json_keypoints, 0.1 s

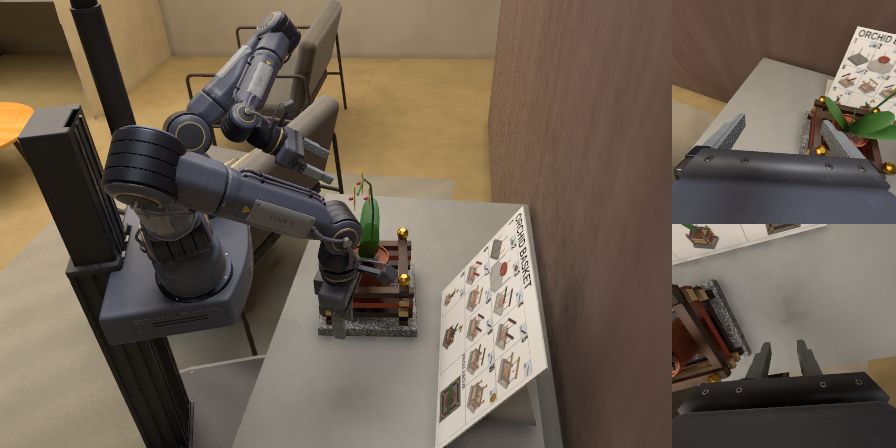R 343 -369 182, 0 0 -100, -44 -90 0, 36. L 381 50 274, 81 -6 -58, -7 -100 0, 110. Base. Camera 255 -1082 937, 10 80 -59, 98 -17 -6
{"right": {"points": [343.2, -369.5, 301.6, 355.5, -343.8, 181.6, 330.4, -394.4, 181.5]}, "left": {"points": [283.2, 56.8, 344.0, 375.9, -15.0, 274.3, 385.6, 114.2, 274.6]}, "base": [0.0, 0.0, 0.000]}

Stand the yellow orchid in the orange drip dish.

{"right": {"points": [343.1, -369.3, 301.6, 355.4, -343.6, 181.7, 330.3, -394.2, 181.6]}, "left": {"points": [283.4, 55.8, 343.9, 376.1, -16.2, 274.2, 385.8, 113.5, 274.5]}}
